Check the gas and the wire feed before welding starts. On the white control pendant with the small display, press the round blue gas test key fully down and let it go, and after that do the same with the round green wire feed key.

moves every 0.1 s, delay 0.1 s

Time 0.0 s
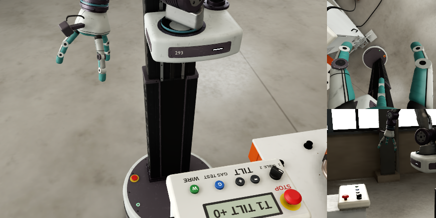C542 R456596398481596480444506583119t500431623i559534623m441534623e498503441

hold
Rt500506503i497498501m503498501
Rt500531508i486492506m514492506
Rt500558506i469482509m531482509
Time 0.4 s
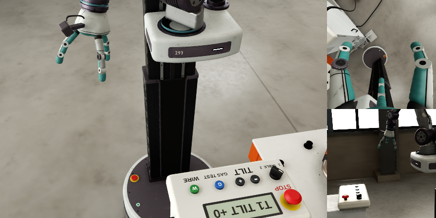C542 R456596398481596480444506583119t500435625i558533624m442533624e498503441

Rt500577491i460477506m540477506
Rt500567480i464479502m536479502
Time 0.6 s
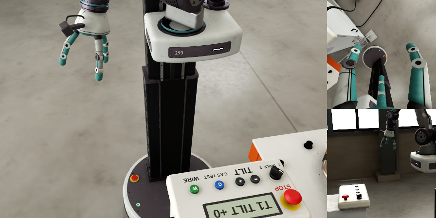C542 R456596398481596480444506583071t500471632i542524630m458524630e498503441

Rt500540482
Ri495497500m505497500
